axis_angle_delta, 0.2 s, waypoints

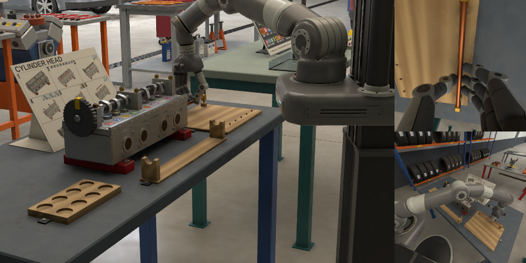R 426 -627 63, -9 5 -99, 90 -43 -11, 6, tips 0 -17 176, 30 13 178, 0 12 178, -30 12 178. Base. Camera 327 1646 614, 3 -96 -29, -100 -3 -1

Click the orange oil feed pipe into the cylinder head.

position: 0.1 0.2 2.4; gripper: 0.0; thumb: 0.0 1.9 -0.8; index: 0.0 -1.0 -0.4; middle: 0.0 -1.0 -0.4; ring: 0.0 -1.1 -0.4
base: 0.0 0.0 0.0
